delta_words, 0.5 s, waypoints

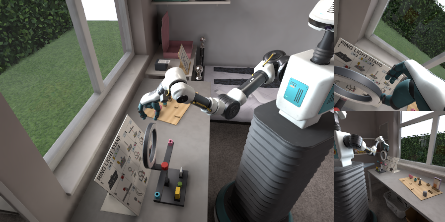R -100 595 704, -6 100 -2, -97 -5 25, 33, tips 15 23 125, 23 71 125, 6 71 126, -10 40 65, -22 40 59. Base. Camera 1002, -3 63 78, 100 4 0

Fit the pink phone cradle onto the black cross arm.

R left 5 down 89 away 175 tipnear 4 cw 4 close 1t500500500i500500500m500501500r500500500l500500500
